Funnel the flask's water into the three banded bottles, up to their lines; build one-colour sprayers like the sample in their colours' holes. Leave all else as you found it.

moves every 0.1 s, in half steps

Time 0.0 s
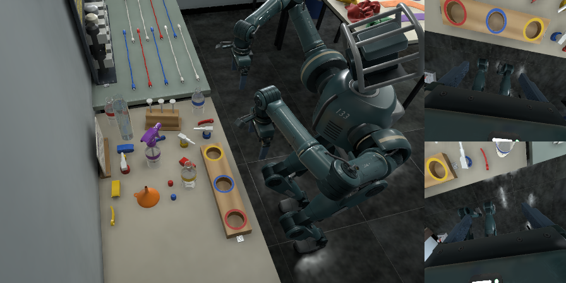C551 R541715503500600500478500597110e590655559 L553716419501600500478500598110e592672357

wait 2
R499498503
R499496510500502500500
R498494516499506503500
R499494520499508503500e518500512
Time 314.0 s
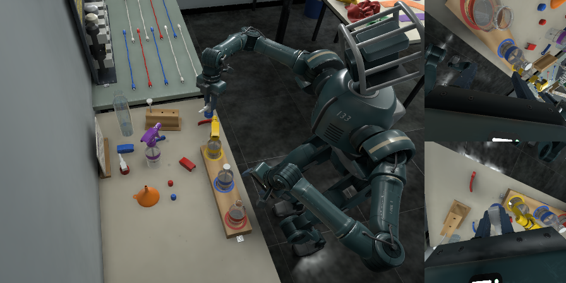C551 R513724473501599488583493445020e551693542 L549736392468585542437448557076e622702322

R502390489503390512500e493440468 L475526524480558567500
R502404477503392512500e498426465 L475526524475556567500e517520496
R504422459503392512500e499422455 L475526524471554568500
R506440441502390511500e498430446 L475524524468550567500
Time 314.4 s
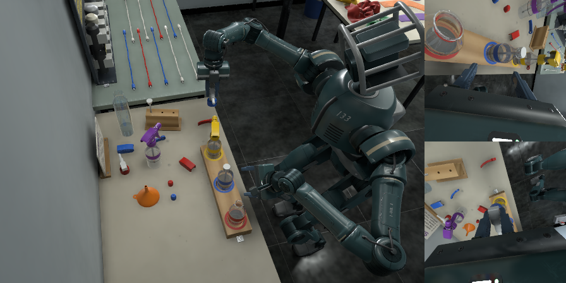C551 R514705467500600491598502522020e550679534 L543742397447572544495445583076e625706321

R509462420504390509500e491450429 L477526523463546568500
R510478404504390509500e485470416 L477526523461542567500
R513492390503390508500e487474405 L477524520458536564500
R514498385503392508500e490480396 L481520518460530558500
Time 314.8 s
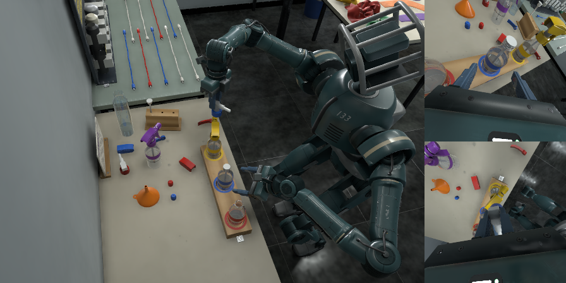C551 R517701445501600494551505586020e547670516 L538747402429555544540480590076e626712321

R513502383503392508500e493494389 L486514514468522543500
R512508384503390505500e498504386 L491510508479512526500
R513524393503390505500 L495504503489506512500
R512544406503390505500 L498500501498502504500
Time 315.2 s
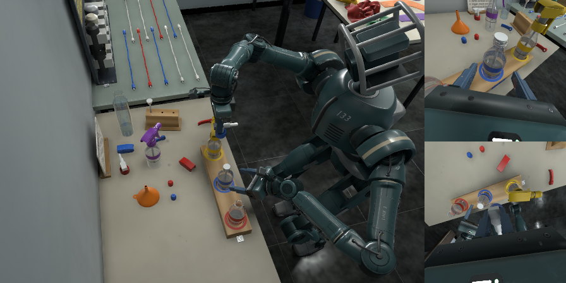C551 R520704422500600497473502596020e547670493 L537749403424549543550500587076e626716322

R509566420502394503500 L499500498
R507576435503402501500
R505564453503426501500
R504542471501452502500
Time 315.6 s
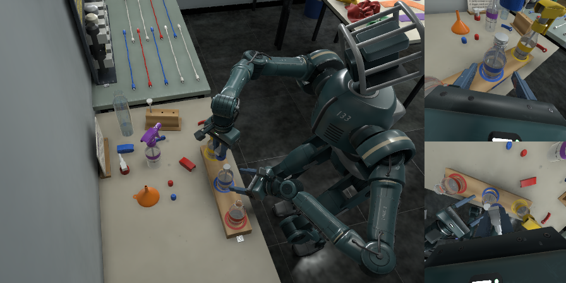C551 R522717410501600500424501565020e548678479 L537749403424549543550500587076e626716322

R501520487501476502500
R501506497500492500500
hold
hold
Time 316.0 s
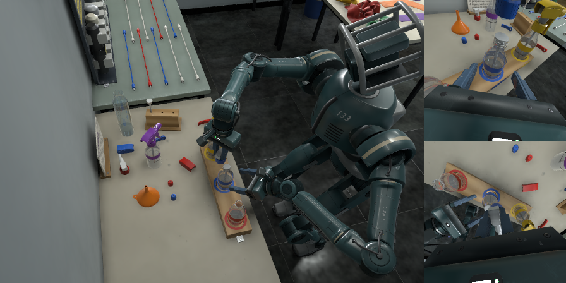C551 R522720408500600500417500556020e548679478 L537749403424549543549500587076e626716322

hold
hold
hold
hold
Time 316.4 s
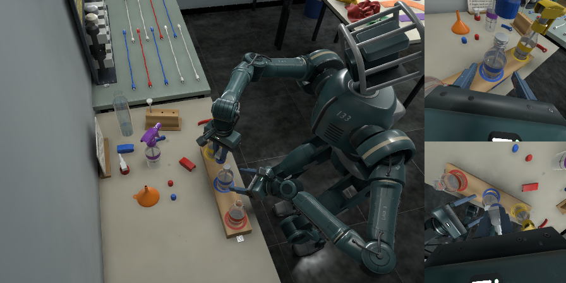C551 R522720408500600500417500556020e548679478 L537749403424549543549500587076e626716322

L499500498
hold
hold
hold
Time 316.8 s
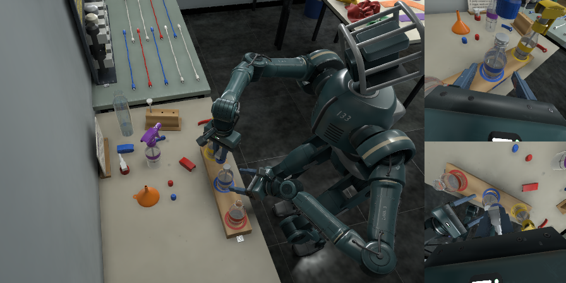C551 R522720408500600500417500556020e548679478 L536749403424549543549500587076e626716322

hold
hold
hold
hold
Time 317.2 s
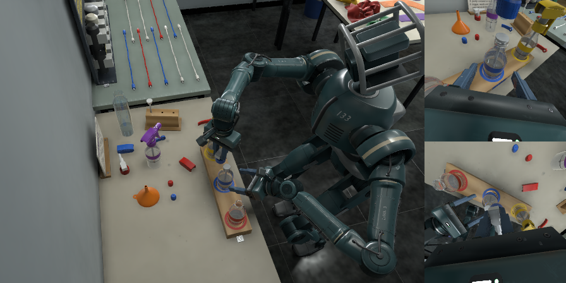C551 R522720408500600500417500556020e548679478 L536749403424549543549500587076e626716322

hold
hold
hold
hold
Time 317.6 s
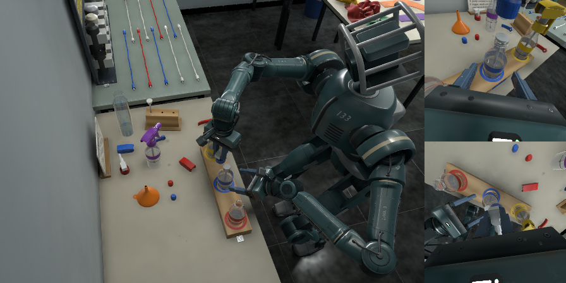C551 R522720408500600500417500556020e548679478 L536749403424549543549500587076e626716322

hold
L498502501
L487506506
L476510511
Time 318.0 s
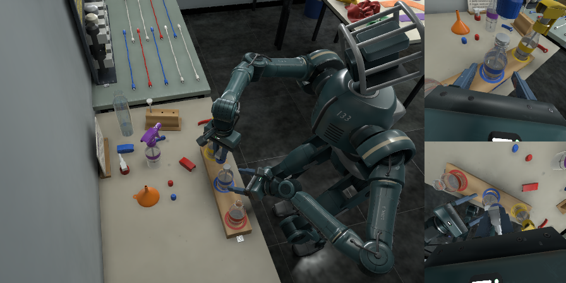C551 R522720408500600500417500556020e548679478 L535749404424549543549500587076e625717323

L466514518
L461520521
L462522523
L467520519
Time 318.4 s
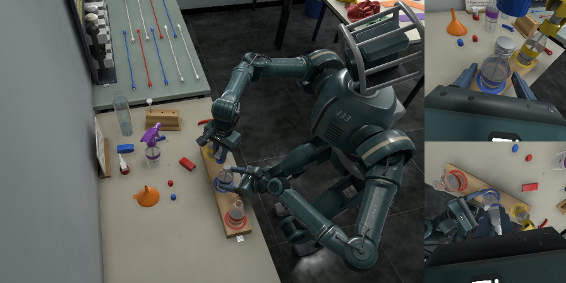C551 R522720408500600500417500556020e548679478 L528753407424549543550500587076e617720327

L476514514
L486510507
L493504504
L498502501
